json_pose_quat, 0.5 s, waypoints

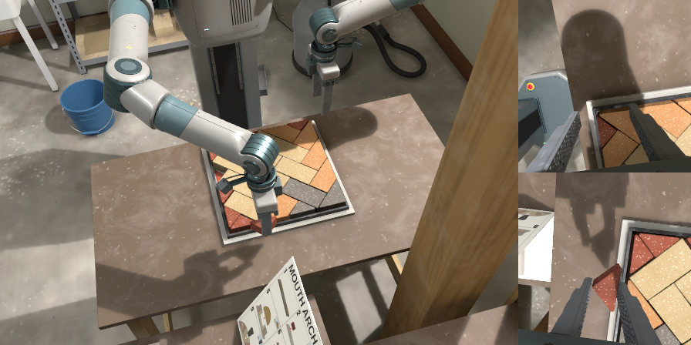R 735 -49 918, 1 -1 -100, -100 3 -1, 38. L 395 208 947, 0 -1 -100, 100 -1 0, 72. Base. Camera 1407 -165 1980, -61 10 -78, 24 97 -6
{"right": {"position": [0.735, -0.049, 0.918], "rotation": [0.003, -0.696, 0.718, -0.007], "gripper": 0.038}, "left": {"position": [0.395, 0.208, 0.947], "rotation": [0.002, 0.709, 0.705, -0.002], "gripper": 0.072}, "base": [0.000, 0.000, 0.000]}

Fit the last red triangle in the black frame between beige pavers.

{"right": {"position": [0.597, -0.096, 0.922], "rotation": [0.000, -0.943, 0.334, 0.002], "gripper": 0.001}, "left": {"position": [0.394, 0.253, 0.982], "rotation": [-0.002, 0.709, 0.705, -0.001]}}
